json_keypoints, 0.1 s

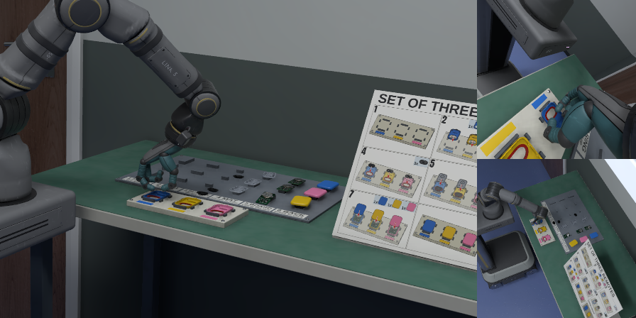R 316 -195 23, 1 -13 -99, -13 98 -13, 7, tips 15 26 91, 15 53 92, 6 37 62. Base. Camera -993 -1041 503, 86 44 -25, 47 -88 6
{"arm": {"points": [313.9, -179.4, 141.6, 317.2, -208.5, 24.4, 313.9, -182.2, 20.9], "thumb": [15.0, 25.6, 91.0], "index": [14.8, 53.2, 91.7], "middle": [5.6, 36.6, 61.9]}, "base": [0.0, 0.0, 0.000]}

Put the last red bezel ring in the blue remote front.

{"arm": {"points": [314.5, -179.8, 144.9, 317.8, -216.1, 28.9, 313.1, -177.0, 23.3], "thumb": [13.4, 15.0, 91.0], "index": [13.3, 63.8, 91.7], "middle": [5.5, 36.6, 62.0]}}
